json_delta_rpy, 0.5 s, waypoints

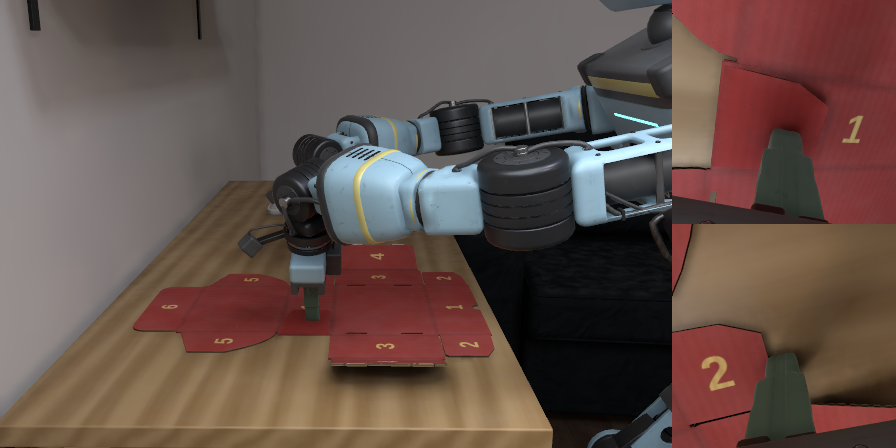R 651 -195 13, 0 -7 -100, 1 -100 7, 0. L 647 63 21, 0 -31 -95, 0 -95 31, 0. Base. Camera 571 1059 404, 4 -97 -24, -100 -4 -1

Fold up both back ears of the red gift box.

{"right": {"position": {"x": 0.3, "y": 11.8, "z": 29.6}, "rotation": {"roll": 0.9, "pitch": 0.4, "yaw": -0.3}}, "left": {"position": {"x": -0.2, "y": -1.2, "z": -3.9}, "rotation": {"roll": -0.1, "pitch": 0.1, "yaw": -0.1}}, "base": {"forward": -0.3, "left": 0.0, "turn_left": 0.0}}
